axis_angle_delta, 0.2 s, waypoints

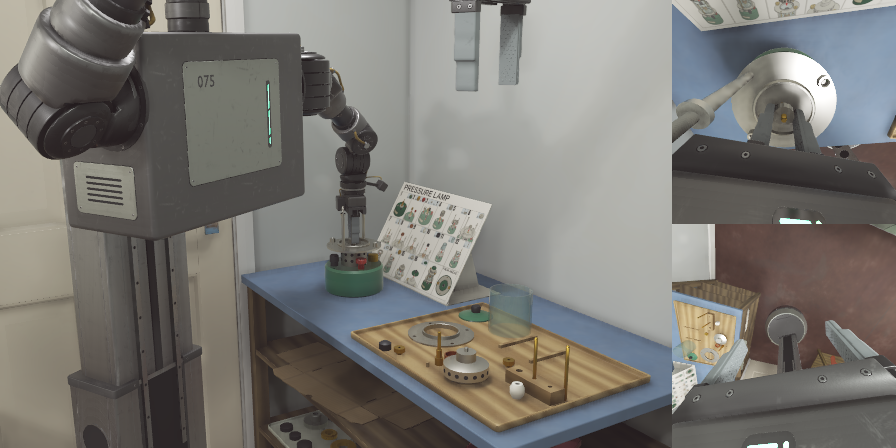R 556 -103 607, 0 0 -100, 0 -100 0, 110. L -142 802 144, 0 0 -100, 67 -74 0, 27. Base. Camera 832 -853 639, -51 83 -23, 85 52 -2

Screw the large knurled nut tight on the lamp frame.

right position: 0.0 0.0 0.0
left position: -0.1 0.0 0.0; rotation: -0.04 0.04 -1.00 1.1; gripper: 2.3
base: 0.0 0.0 0.0
